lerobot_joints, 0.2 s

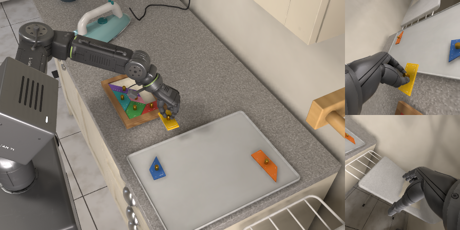R joints -4 113 16 121 92 -58 42, 460 -333 1185, 0 0 -100, 100 0 0, 81, tips 13 -10 103, 18 89 104, 3 90 105, -11 90 102, -24 88 86. L joints 96 82 -109 113 92 -41 -10, 471 316 996, 1 -1 -100, -79 62 -1, 3, tips 13 -27 105, 13 -48 106, 6 -37 56, -8 -35 50, -18 -34 45. Torso joints 778. Base. Camera 159 -494 1937, 25 63 -73, 93 -37 0
{"right_j1.pos": -3.9, "right_j2.pos": 112.8, "right_j3.pos": 15.8, "right_j4.pos": 121.2, "right_j5.pos": 91.6, "right_j6.pos": -58.1, "right_j7.pos": 42.0, "right_grip.pos": 100, "right_thumb_x.pos": 12.6, "right_thumb_y.pos": -10.4, "right_thumb_z.pos": 103.3, "right_index_x.pos": 17.7, "right_index_y.pos": 89.0, "right_index_z.pos": 104.3, "right_middle_x.pos": 3.3, "right_middle_y.pos": 89.6, "right_middle_z.pos": 105.3, "right_ring_x.pos": -10.5, "right_ring_y.pos": 89.9, "right_ring_z.pos": 102.2, "right_little_x.pos": -23.7, "right_little_y.pos": 87.8, "right_little_z.pos": 85.8, "left_j1.pos": 96.4, "left_j2.pos": 81.7, "left_j3.pos": -109.2, "left_j4.pos": 112.8, "left_j5.pos": 92.2, "left_j6.pos": -40.5, "left_j7.pos": -10.4, "left_grip.pos": 3, "left_thumb_x.pos": 12.7, "left_thumb_y.pos": -27.0, "left_thumb_z.pos": 104.5, "left_index_x.pos": 13.3, "left_index_y.pos": -48.1, "left_index_z.pos": 105.7, "left_middle_x.pos": 5.6, "left_middle_y.pos": -36.8, "left_middle_z.pos": 55.9, "left_ring_x.pos": -8.3, "left_ring_y.pos": -34.9, "left_ring_z.pos": 49.9, "left_little_x.pos": -18.2, "left_little_y.pos": -34.1, "left_little_z.pos": 45.0, "t1.pos": 778.0, "forward.pos": 0.0, "left.pos": 0.0, "turn_left.pos": 0.0}

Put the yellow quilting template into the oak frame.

{"right_j1.pos": -3.9, "right_j2.pos": 112.8, "right_j3.pos": 15.8, "right_j4.pos": 121.2, "right_j5.pos": 91.5, "right_j6.pos": -58.1, "right_j7.pos": 42.0, "right_grip.pos": 100, "right_thumb_x.pos": 12.5, "right_thumb_y.pos": -10.3, "right_thumb_z.pos": 103.3, "right_index_x.pos": 17.8, "right_index_y.pos": 89.0, "right_index_z.pos": 104.3, "right_middle_x.pos": 3.3, "right_middle_y.pos": 89.6, "right_middle_z.pos": 105.3, "right_ring_x.pos": -10.6, "right_ring_y.pos": 89.9, "right_ring_z.pos": 102.2, "right_little_x.pos": -23.7, "right_little_y.pos": 87.8, "right_little_z.pos": 85.8, "left_j1.pos": 95.4, "left_j2.pos": 87.0, "left_j3.pos": -107.3, "left_j4.pos": 106.0, "left_j5.pos": 102.4, "left_j6.pos": -43.8, "left_j7.pos": -26.1, "left_grip.pos": 0, "left_thumb_x.pos": 13.5, "left_thumb_y.pos": -33.5, "left_thumb_z.pos": 102.8, "left_index_x.pos": 14.3, "left_index_y.pos": -41.0, "left_index_z.pos": 103.2, "left_middle_x.pos": 5.6, "left_middle_y.pos": -36.7, "left_middle_z.pos": 55.7, "left_ring_x.pos": -8.4, "left_ring_y.pos": -35.0, "left_ring_z.pos": 49.8, "left_little_x.pos": -17.9, "left_little_y.pos": -34.1, "left_little_z.pos": 44.8, "t1.pos": 778.0, "forward.pos": 0.0, "left.pos": -0.1, "turn_left.pos": 0.0}
